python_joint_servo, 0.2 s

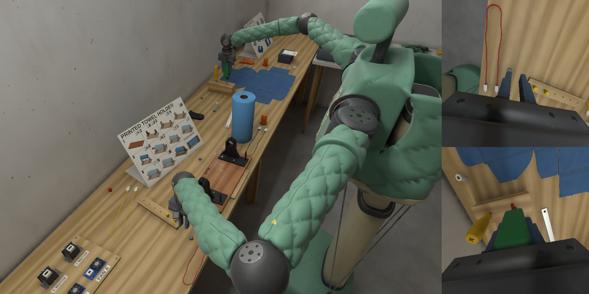R joints 93 56 -113 68 -79 71 -80, 891 -616 179, 0 2 -100, -100 0 0, 42. L joints 97 82 -123 121 69 -74 -45, 554 531 122, 0 17 -99, 100 0 0, 17. Torso joints 848. Base. Camera 146 1041 1098, 32 -67 -67, -90 -43 -1
right.servo_j([1.628, 0.969, -1.972, 1.184, -1.384, 1.244, -1.398])
right.gripper.move(0.042)
left.servo_j([1.691, 1.431, -2.143, 2.118, 1.198, -1.290, -0.790])
left.gripper.move(0.017)
torso.move(0.848)
base.move(0.000, 0.000, 0.000)

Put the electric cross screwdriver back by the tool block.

right.servo_j([1.613, 0.967, -1.969, 1.181, -1.384, 1.230, -1.398])
right.gripper.move(0.032)
left.servo_j([1.691, 1.432, -2.143, 2.119, 1.197, -1.289, -0.790])
